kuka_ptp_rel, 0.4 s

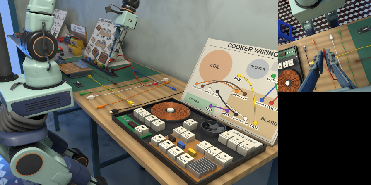R joints -4 11 -6 112 1 81 2, 329 -8 1004, -41 1 -91, 7 100 -2, 11. Torso joints 303. Base. Camera -195 -942 1257, 53 76 -38, 82 -58 0

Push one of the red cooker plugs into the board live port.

PTP_REL {A1 0.21, A2 -4.03, A3 0.41, A4 -8.78, A5 -1.45, A6 -2.00, A7 -4.44}
GRIP(0.0)
